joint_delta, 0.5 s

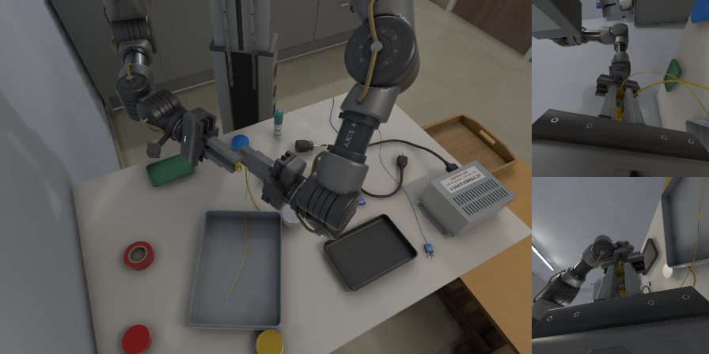R joints 2 -1 -24 91 -39 -9 -104, 461 105 191, 47 88 -10, 21 -22 -95, 15. L joints 58 17 -114 39 -61 100 57, 430 125 180, -46 -88 10, 21 -22 -95, 15. Torso joints 915. Base. Camera 834 236 681, -58 -10 -81, -17 98 0

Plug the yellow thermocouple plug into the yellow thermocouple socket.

R500500500500500500500485 L500508515508531488539485 B500500500
